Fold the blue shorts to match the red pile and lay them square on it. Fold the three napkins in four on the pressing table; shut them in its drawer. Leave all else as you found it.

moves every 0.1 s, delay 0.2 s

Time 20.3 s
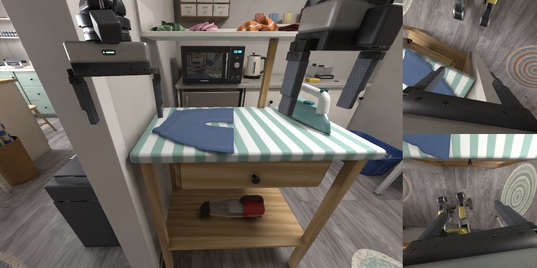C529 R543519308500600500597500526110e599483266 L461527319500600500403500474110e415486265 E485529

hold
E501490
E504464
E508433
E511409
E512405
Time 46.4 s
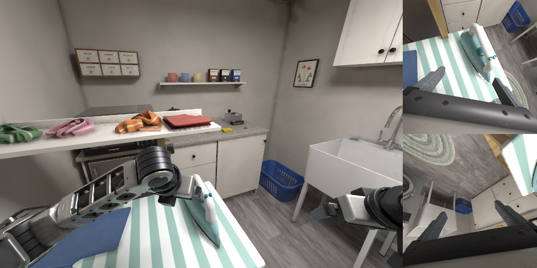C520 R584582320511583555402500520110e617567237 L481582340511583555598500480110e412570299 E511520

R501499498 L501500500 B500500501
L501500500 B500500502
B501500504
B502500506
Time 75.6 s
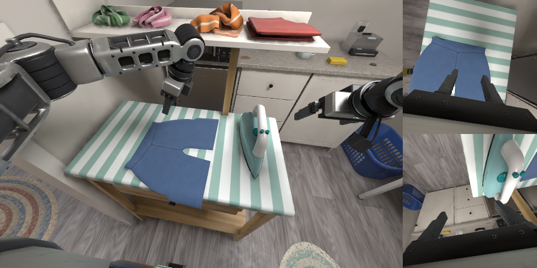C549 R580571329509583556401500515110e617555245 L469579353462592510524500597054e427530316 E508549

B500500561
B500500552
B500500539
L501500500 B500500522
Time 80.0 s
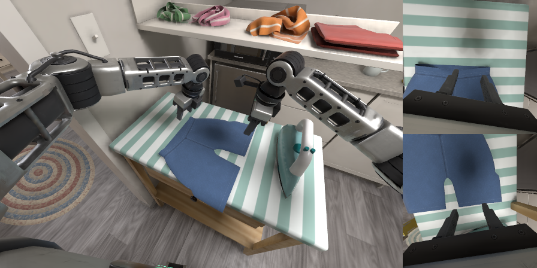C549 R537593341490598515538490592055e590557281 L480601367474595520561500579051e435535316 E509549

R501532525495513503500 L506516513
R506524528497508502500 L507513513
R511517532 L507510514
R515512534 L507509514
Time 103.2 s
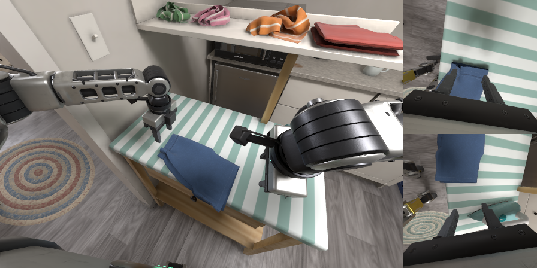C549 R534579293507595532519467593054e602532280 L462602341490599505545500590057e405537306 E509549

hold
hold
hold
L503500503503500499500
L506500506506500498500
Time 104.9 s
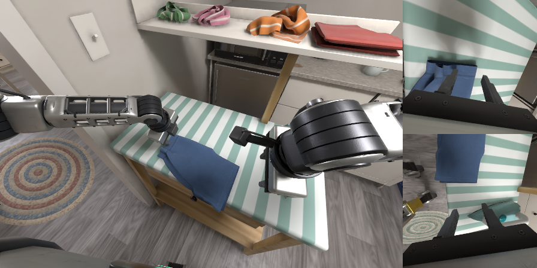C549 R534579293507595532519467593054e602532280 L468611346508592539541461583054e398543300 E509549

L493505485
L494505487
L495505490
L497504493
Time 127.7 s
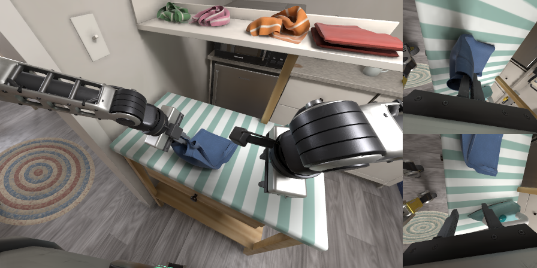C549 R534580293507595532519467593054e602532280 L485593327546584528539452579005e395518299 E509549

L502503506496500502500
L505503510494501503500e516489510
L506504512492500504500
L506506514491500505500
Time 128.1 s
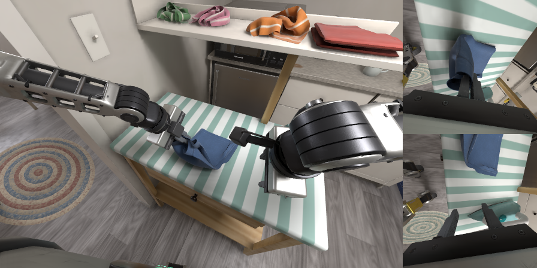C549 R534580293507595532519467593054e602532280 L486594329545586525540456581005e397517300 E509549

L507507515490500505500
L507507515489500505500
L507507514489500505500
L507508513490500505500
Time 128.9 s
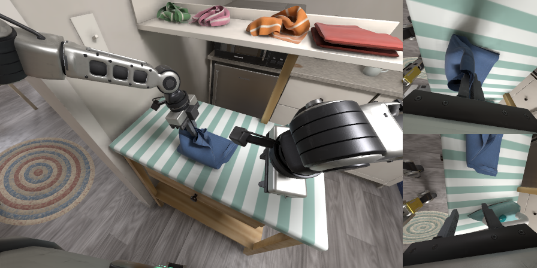C549 R534579293507595532519467593054e602532280 L492600341531595497544488589005e415518311 E509549

L506510512492500504500
L506510513492500504500
L507511513492500505500
L507512512492500505500
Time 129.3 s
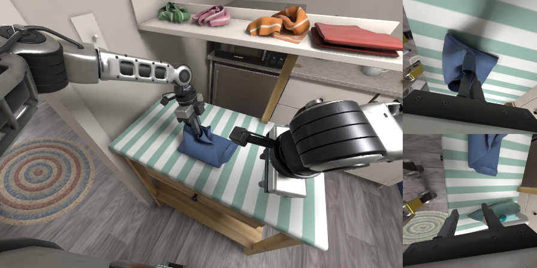C549 R534580293507595532519467593054e602532280 L495604347525595484545503589005e426525315 E509549

L506512512492499504500
L505512512492499504500
L505512511493500504500
L505509509495500503500
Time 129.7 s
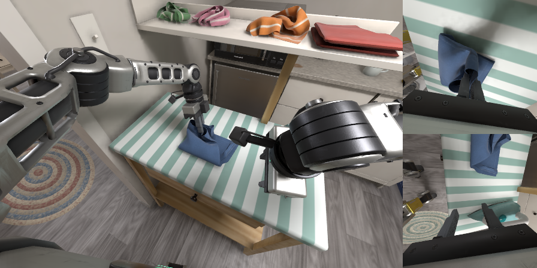C549 R534580293507595532519467593054e602532280 L498609352519594471544518588005e441533316 E509549

L503506505497500502500
L500503502498500501500
hold
hold
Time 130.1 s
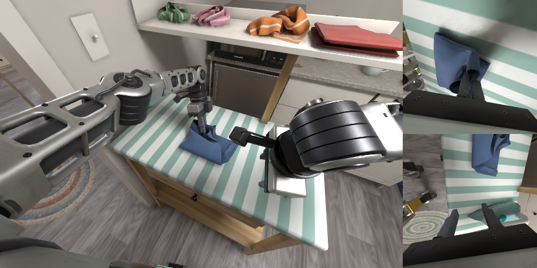C549 R534580293507595532519467593054e602532280 L500613355515592464543526586005e460542312 E509549

hold
L501500503502499499510
L502500504505499498519
L502500507508500497500
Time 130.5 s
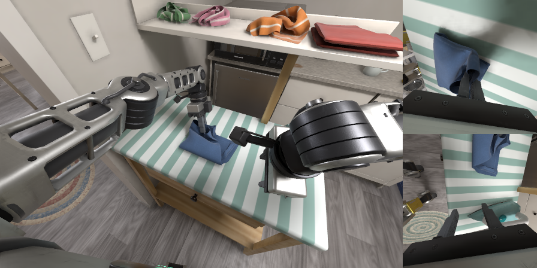C549 R534580293507595532519467593054e602532280 L500613355515592464543526586005e463544311 E509549

L504500509510500495517
L506500510511499495500e478487505
L506499511511499495513
L505498512510500495500
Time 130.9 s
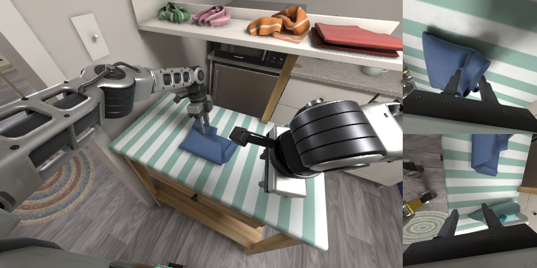C549 R534580293507595532519467593054e602532280 L501613359521595477544512589041e452539315 E509549

L505498511509500495507
L504498508507500496500
L503498506505500497500
hold
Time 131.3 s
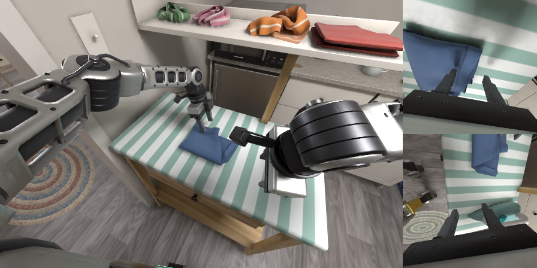C549 R534579293507595532519467593054e602532280 L504612363528596491544496590061e446536316 E509549

L500500501
hold
hold
L500496498501500502500
L500491496501500505503
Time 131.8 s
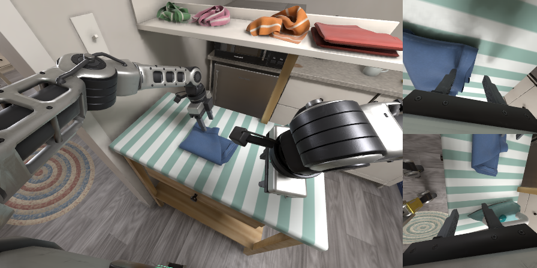C549 R534579293507595532519467593054e602532280 L504612364530595494544492590061e444535316 E509549

L500486493501500509500
L502485490501500511500
L502488487501500512500
L503493483501500511500e513480499
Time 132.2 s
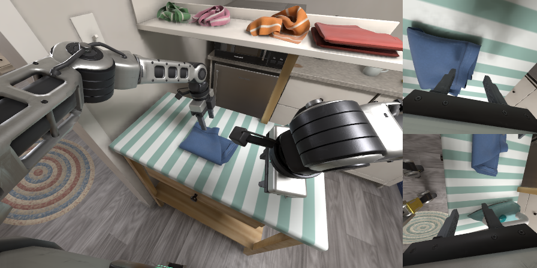C549 R534579293507595532519467593054e602532280 L504607362520598495544495590064e445531316 E509549

L504498477502500509500e508481499
L507501474502500506503
L506502477502500505500
L504503482502500505500
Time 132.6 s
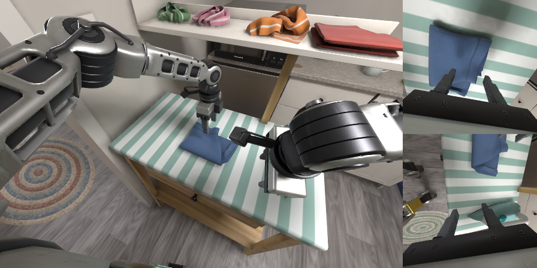C549 R534580293507595532519467593054e602532280 L506605353506600498544499590065e449522316 E509549

L503508489
L501514496500500501500
L500520500
L500522501
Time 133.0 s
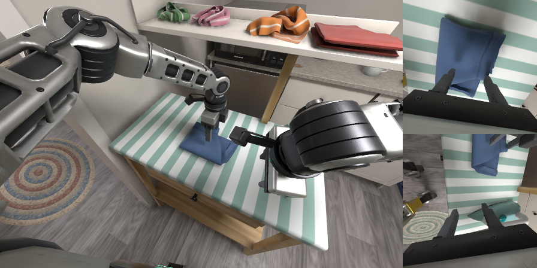C549 R534579293507595532519467593054e602532280 L508608347500600500544500590067e451520315 E509549

L500520500
L500515500e501514500
L500508500500500500497e500509500
L500503499500500500509e499503500
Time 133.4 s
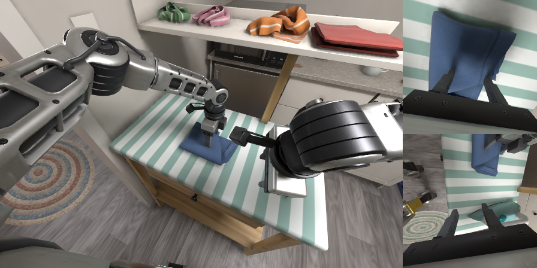C549 R534579293507595532519467593054e602532280 L507616347500600500544500590067e453526316 E509549

Le500500500
hold
hold
hold
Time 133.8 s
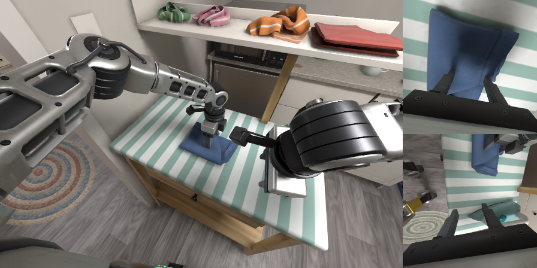C549 R534579293507595532519467593054e602532280 L508618347500600500544500590066e452528316 E509549

hold
hold
L500501500
L500502500
hold
L500502500
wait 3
L499502498
L497502496
L494502493
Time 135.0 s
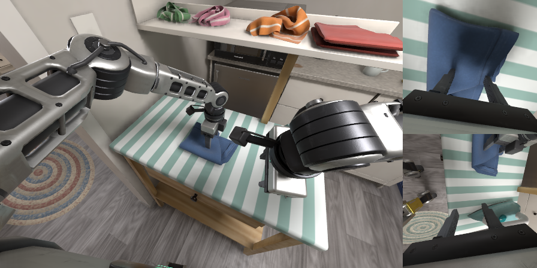C549 R534579293507595532519467593054e602532280 L508618347500600500544500590066e453528316 E509549

L491502489
L488502487
L487502486
L487502485
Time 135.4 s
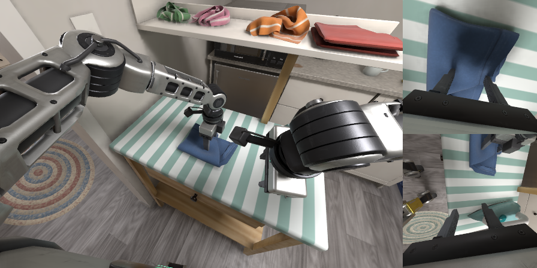C549 R534579293507595532519467593054e602532280 L506618344500600501544499590066e450527316 E509549

L487502485
L487502485
L486502485
L486502484
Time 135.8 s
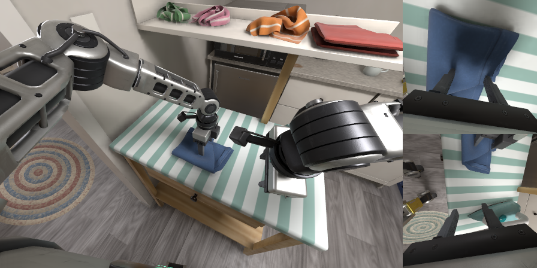C549 R534579293507595532519467593054e602532280 L500618338500600501544499590066e444524316 E509549

L487502484
L487502485
L486502485
L486502484
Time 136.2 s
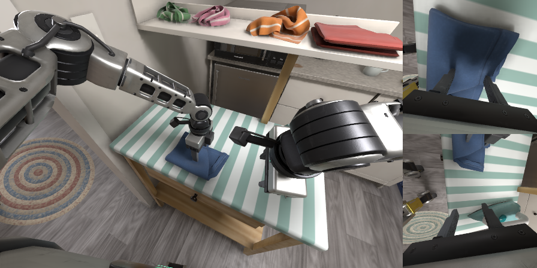C549 R534579293507595532519467593054e602532280 L495618332501600501544499590066e438521316 E509549

L487502484
L487502485499500501500
L487502485
L487502485
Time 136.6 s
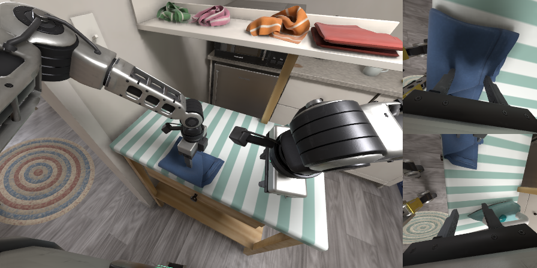C549 R534579293507595532519467593054e602532280 L490618326501600501545499590066e433519315 E509549

L487502486
L489502488
L492501491
L495502494
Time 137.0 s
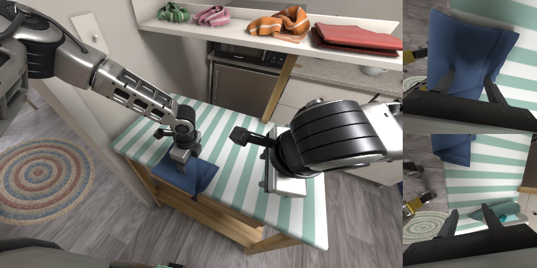C549 R534579293507595532519467593054e602532280 L485618320500600501545499589066e429517315 E509549

hold
hold
hold
hold
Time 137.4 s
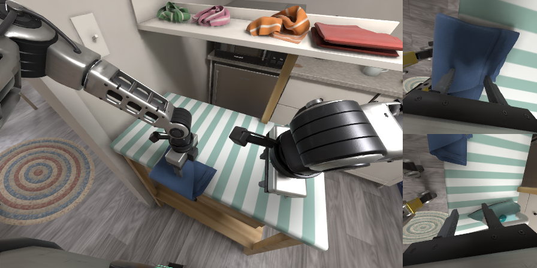C549 R534579293507595532519467593054e602532280 L483618317500600501545500589066e428517314 E509549

hold
L499502500
L500502502
L500502504499499500500
L501502505
L501502505
hold
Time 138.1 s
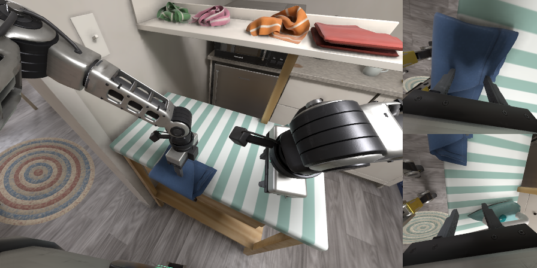C549 R534579293507595532519467593054e602532280 L483618318500600500544500590066e428517314 E509549

hold
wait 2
L500493501e495502499
L501484502e487500497
L501480503501500499500e483499496
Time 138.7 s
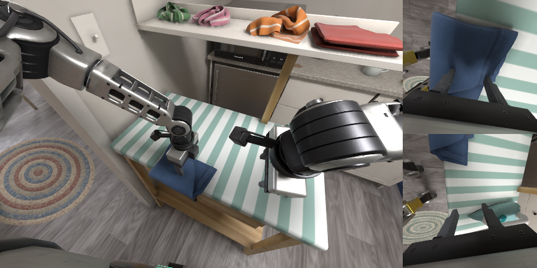C549 R534579293507595532519467593054e602532280 L483618319500600500544500590066e428517314 E509549

L501479502504501497500e481498495
L502484503508501494500e483496495
L502489503511501492500e483496494
L502492503512501491500
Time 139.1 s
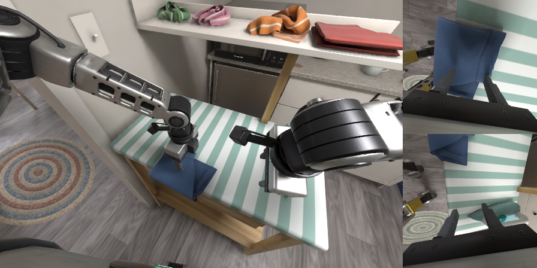C549 R534579293507595532519467593054e602532280 L484610319502600502545497589066e421517313 E509549

L501493502513501490500
L501493502513501490500
L501494502512501491500
L501495502512501491500
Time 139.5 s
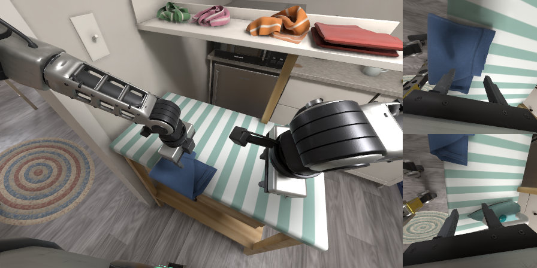C549 R534580293507595532519467593054e602532280 L484606321516597520544475586066e413517310 E509549

L501495501513501490500
L500496500513501490500
L500496500513501491500
L500497500513501491500
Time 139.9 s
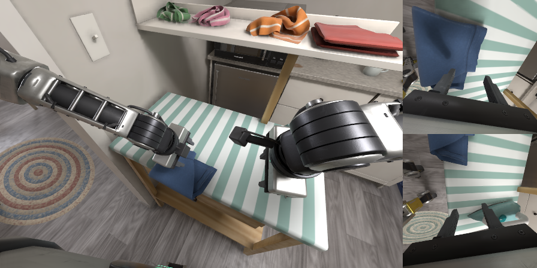C549 R534580293507595532519467593054e602532280 L485603321530588538540453578066e405521306 E509549

L499497500513501492503
L497498497514500492500
L495498493514500492500
L493499490514500493500
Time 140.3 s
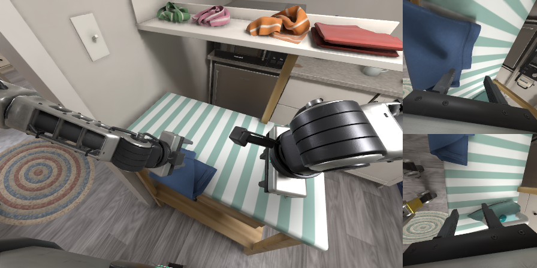C549 R534580293507595532519467593054e602532280 L484602321541574553533434567069e397530301 E509549

L492499488515500493500e483528478
L490499485515500493500e483529473
L489500483515500493503e483526471
L488501480514500493500e485522471
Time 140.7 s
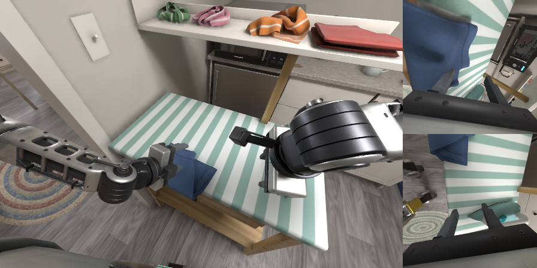C549 R534579293507595532519467593054e602532280 L482601317549556567525418551069e390542293 E509549

L486503477514500494500e486520471
L483507470514500494500e489519471
L481512464513501493500e492518471
L484517469513501494500e499520480
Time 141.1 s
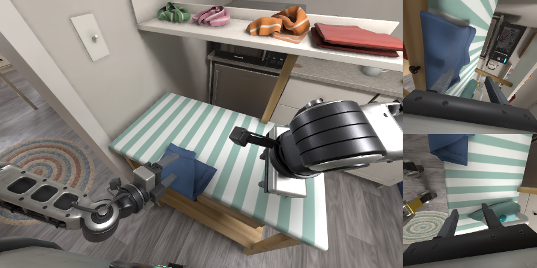C549 R534579293507595532519467593054e602532280 L476602308553536577516407532072e383552281 E509549

L490521480513500494500
L497526490512500494503
L500529497510500495500
L501526500508500496500
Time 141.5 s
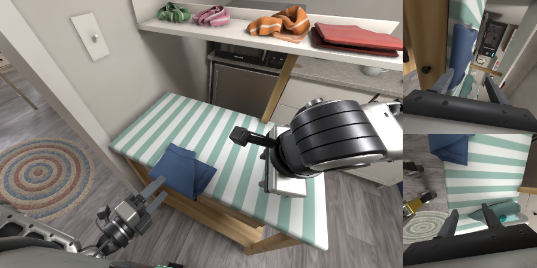C549 R534579293507595532519467593054e602532280 L469609295556515582507401513072e383561272 E509549

L501519500506500497500
L500510500
L500504500
L500501500
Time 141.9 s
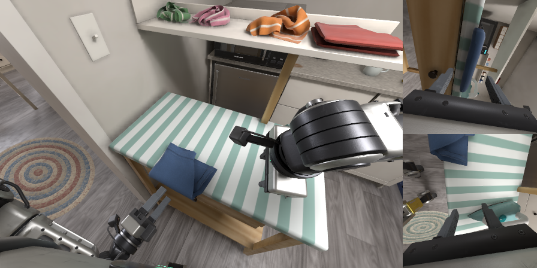C549 R534579293507595532519467593054e602532280 L469620294556500583500400500075e390572272 E509549

hold
L500500501
L502500504
L503500509500500500497
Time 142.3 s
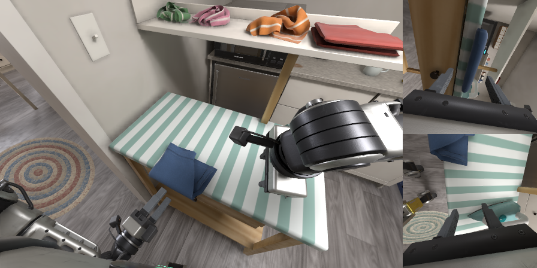C549 R534579293507595532519467593054e602532280 L469621294556500583500400500075e391572272 E509549

L505499513
L507498516
L508497516
L506497513500500500494e503497508
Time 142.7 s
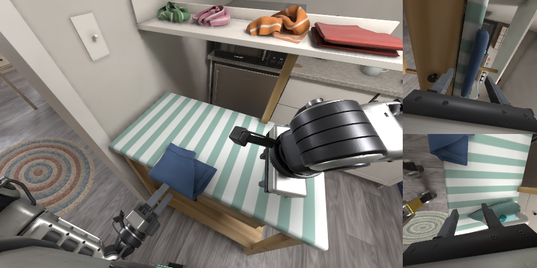C549 R534579293507595532519467593054e602532280 L471621299556500583500400500072e391572273 E509549

L504495509
L502493505500500500491
L500489502499500501500
L500485500497500502494
